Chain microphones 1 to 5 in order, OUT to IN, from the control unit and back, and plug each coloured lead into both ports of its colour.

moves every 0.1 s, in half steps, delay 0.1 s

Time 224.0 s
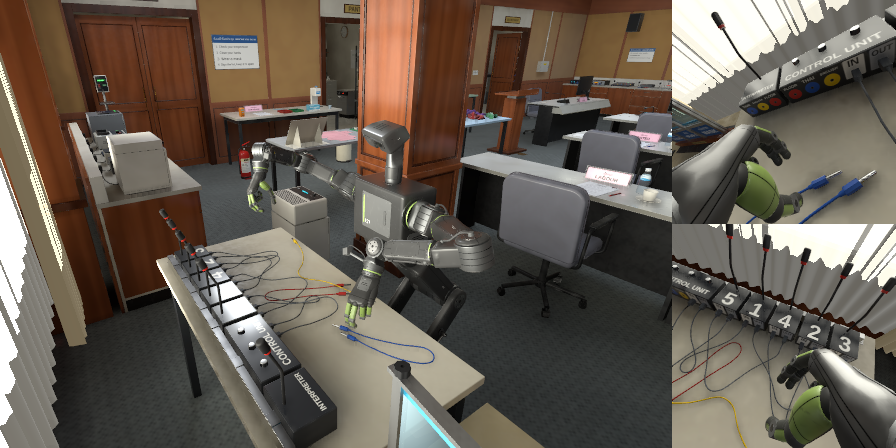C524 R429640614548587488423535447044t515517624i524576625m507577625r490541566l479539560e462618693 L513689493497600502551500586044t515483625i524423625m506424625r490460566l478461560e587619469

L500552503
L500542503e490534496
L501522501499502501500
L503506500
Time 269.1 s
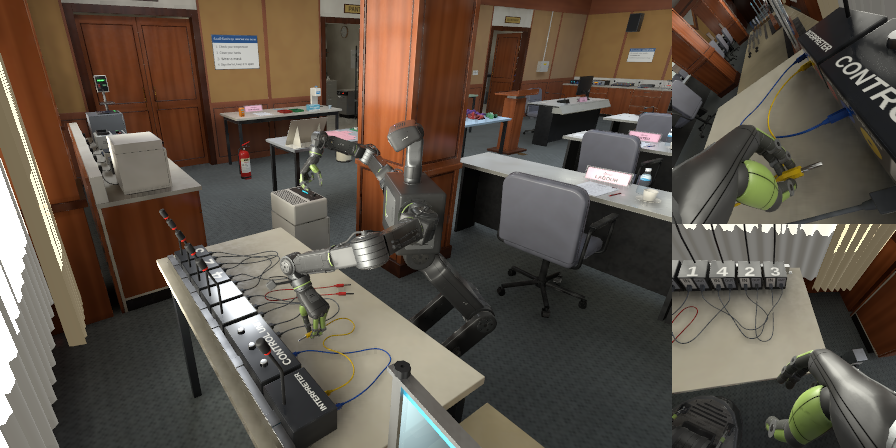C524 R473640675535587466407535493044t515517624i524576625m507577625r490541566l479539560e541618727 L478701495497600498429499571008t515465624i524442625m506442625r490457556l478458551e521622480

L501500501
L500500500
L489498491499498499500
L473496481500496497500
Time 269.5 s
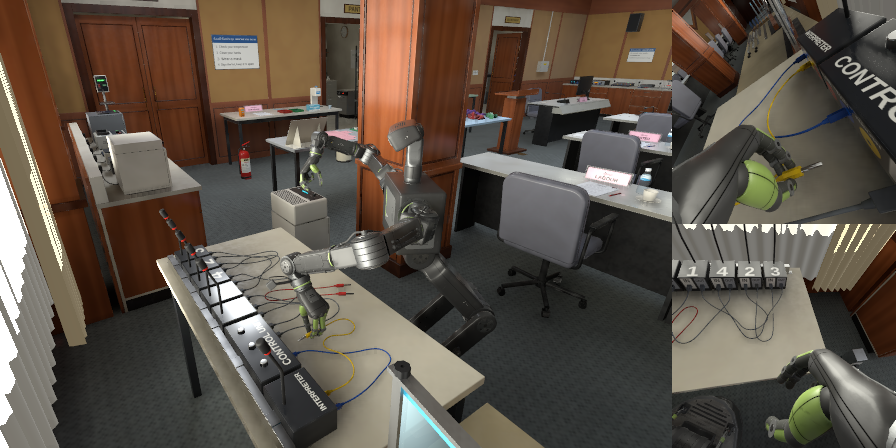C524 R473640676535587466407535493044t515517624i524576625m507577625r490541566l479539560e541618727 L478701494497600498430499571008t515465624i524442625m506442625r490457556l478458551e521622480

L462494476501496499500
L458496471501496499500
L462496473
L469498477
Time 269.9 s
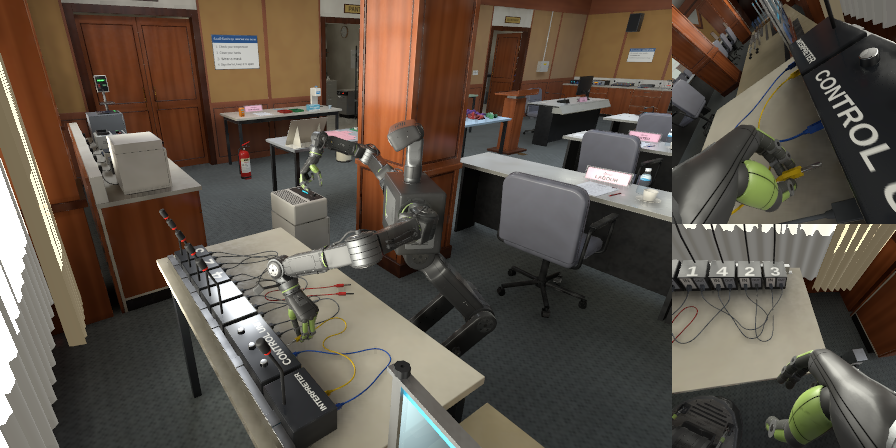C524 R473640676535587466407535493044t515517624i524576625m507577625r490541566l479539560e541618727 L469701489499600498427500569008t515465624i524442625m506442625r490457556l478458551e517623483

L482498484
L490498490
L493498493499500501500
L493498496
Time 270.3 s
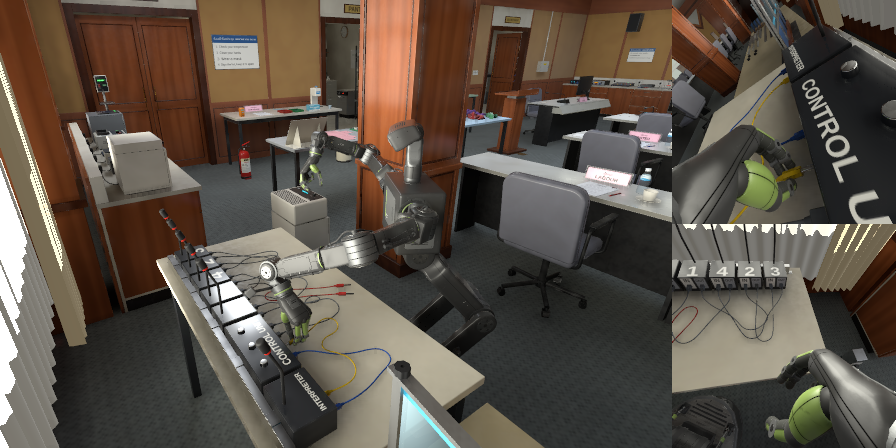C524 R473640676535587466407535493044t515517624i524576625m507577625r490541566l479539560e541618727 L465701486499600498427500569008t515465624i524442625m506442625r490457556l478458551e515624485

L492498494
L490498490
hold
hold
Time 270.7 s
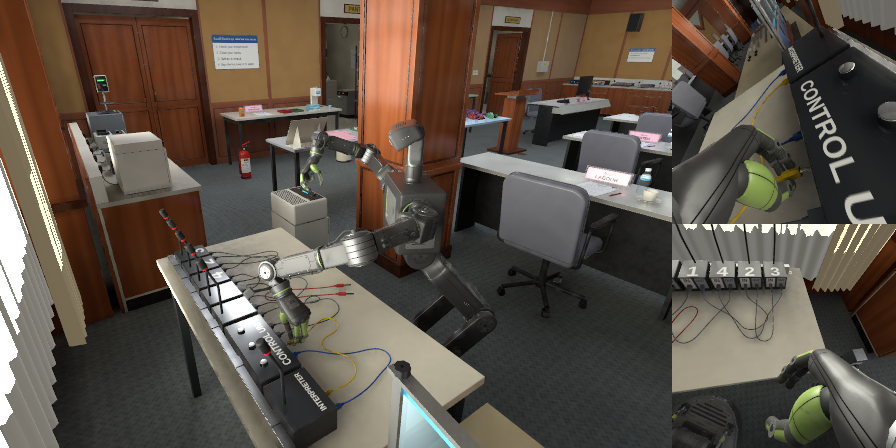C524 R474640676535587466407535493044t515517624i524576625m507577625r490541566l479539560e541618727 L465701486499600498427501569008t514464624i524442625m505441625r490457556l478458551e514624486

L490500493t505485495i498510496
hold
hold
L501498499
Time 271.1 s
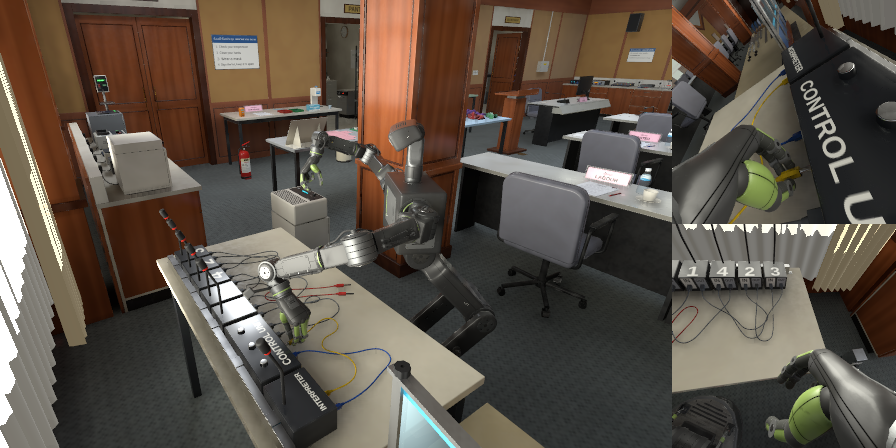C524 R474640676535587466407535493044t515517624i524576625m507577625r490541566l479539560e541618727 L465701486500600498427501569008t514464624i523442625m505441625r490457556l478458551e514624486

L511500506
L523500514
L532498521t503487496i499509497m500505498
L532496519
